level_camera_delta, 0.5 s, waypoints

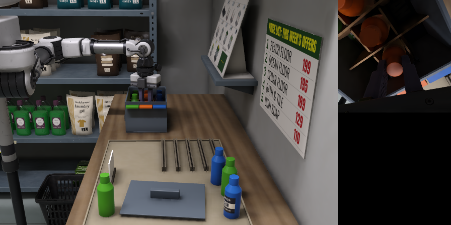R -89 471 1391, 1 100 -1, 94 -1 -35, 23. Base. Camera 587, 0 34 94, 100 -1 0

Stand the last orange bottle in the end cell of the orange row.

R500501500500500500511
